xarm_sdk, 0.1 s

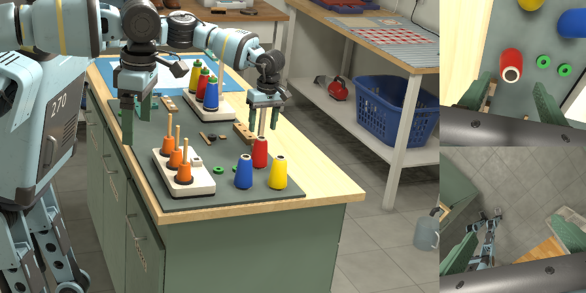R 401 -407 432, 0 0 -100, 0 -100 0, 110. L 591 337 151, -1 0 -100, -83 -56 1, 64. Base. Camera 714 -1513 936, -12 90 -42, 98 17 8
right.set_servo_cartesian([400.8, -407.3, 431.6, 179.9, 0.1, 0.1])
right.set_gripper_position(850)
left.set_servo_cartesian([591.2, 337.5, 151.1, 179.6, 0.4, -56.1])
left.set_gripper_position(493)
base.move(0.0, 0.0, 0.0)

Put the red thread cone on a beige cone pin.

right.set_servo_cartesian([400.3, -407.5, 431.8, 179.9, 0.1, 0.1])
left.set_servo_cartesian([592.3, 339.1, 149.1, 179.9, 0.4, -56.1])
base.move(-0.2, 0.1, 0.0)
